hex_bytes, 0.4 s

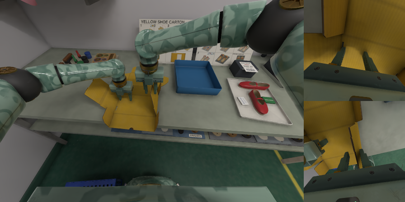R -5 362 343, 4 100 -2, 100 -4 -9, 32. L -157 479 395, 0 100 0, 100 0 -8, 53. Base. Head 0 52. Camera 494, 0 79 62, 100 0 0

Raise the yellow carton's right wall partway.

7E7B2B61AB5E80C7EB99C800800800800800800852800800800800800
